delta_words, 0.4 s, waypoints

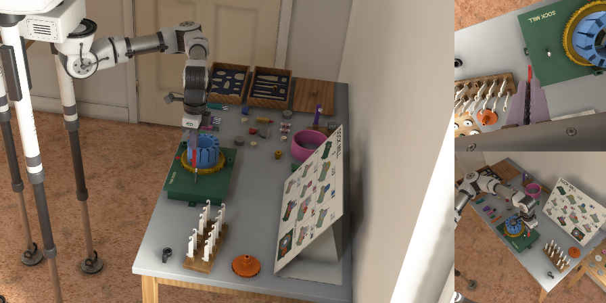R -44 1038 1437, 0 100 -1, 21 1 98, 4. Base. Camera 1272, 3 59 80, 100 -5 0

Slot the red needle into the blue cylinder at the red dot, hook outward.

R left 19 down 11 away 164 ccw 3 close 3 B500500500
